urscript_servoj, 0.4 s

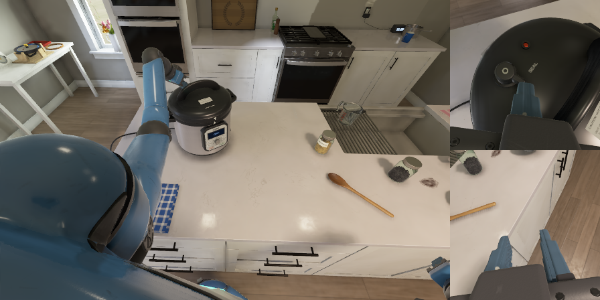R joints 26 -2 137 0 -85 0, 480 -406 1145, 69 -32 -65, -42 -91 0, 40. L joints 42 62 54 25 -87 -37, 695 638 1250, 62 -1 -79, -1 -100 0, 0. Torso joints 791. Base. Head 32 48. Camera 96 41 1715, 57 35 -74, 53 -85 0
servoj([0.4463, -0.0428, 2.3968, 0.0078, -1.4859, -0.0037]) # right
rq_move(145) # right
servoj([0.7271, 1.0868, 0.9411, 0.4290, -1.5100, -0.6522]) # left
rq_move(255) # left
set_torso([0.791])
set_base([0.000, 0.000, 0.0000])
set_head([0.5579, 0.8404])

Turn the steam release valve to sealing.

servoj([0.4402, -0.0428, 2.3988, 0.0022, -1.4877, -0.0003]) # right
servoj([0.7044, 1.1739, 0.7522, 0.4208, -1.4089, -0.6733]) # left
rq_move(254) # left
set_base([0.000, 0.000, -0.0002])
